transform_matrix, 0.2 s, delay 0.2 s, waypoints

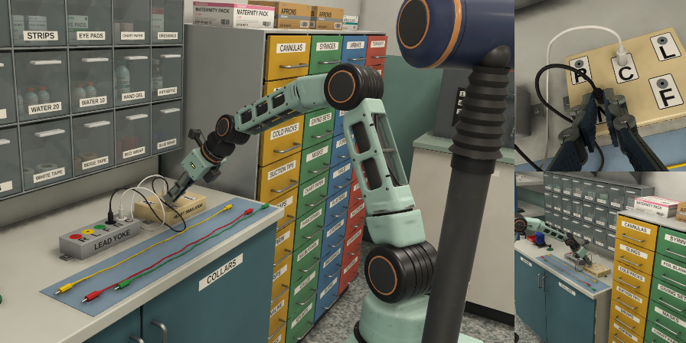R 697 -93 950, 65 5 -76, 6 -100 -2, 11. Base. Camera -213 887 1431, 52 -80 -29, -83 -56 6
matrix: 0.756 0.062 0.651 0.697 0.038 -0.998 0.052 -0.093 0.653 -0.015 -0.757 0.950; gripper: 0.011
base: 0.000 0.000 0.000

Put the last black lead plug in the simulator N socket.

matrix: 0.758 0.062 0.650 0.697 0.032 -0.998 0.059 -0.093 0.652 -0.024 -0.758 0.934; gripper: 0.000
